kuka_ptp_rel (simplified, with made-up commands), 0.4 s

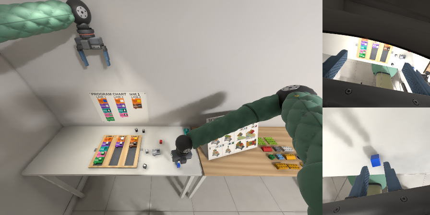R joints 89 38 -127 134 -120 64 -87, 458 -114 64, 0 1 -100, 17 -98 -1, 30. L joints 121 55 -104 100 109 -98 44, 756 351 576, 0 0 -100, 0 -100 0, 110. Torso joints 751. Camera 149 1 761, 78 0 -63, 0 -100 0

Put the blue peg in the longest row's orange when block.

R: PTP_REL {A1 -1.15, A2 -0.21, A3 -0.34, A4 -1.02, A5 -1.14, A6 -0.51, A7 -0.08}
L: PTP_REL {A1 0.06, A2 -0.08, A3 0.02, A4 0.03, A5 0.03, A6 -0.04, A7 0.10}
